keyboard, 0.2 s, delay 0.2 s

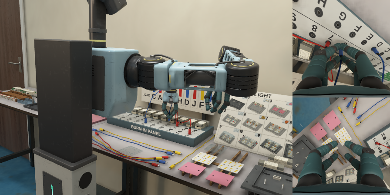R 285 270 1047, -20 98 -7, -33 0 94, 16, tips 19 -16 131, 19 16 131, -19 16 131, -19 -16 131. L 138 395 1377, 0 99 17, -100 -1 7, 0, tips 19 2 131, 19 -7 133, -19 -9 131, -19 7 132. Base. Camera 504, 1 22 98, 100 -3 0

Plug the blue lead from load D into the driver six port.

R> x1 L> f4 w3
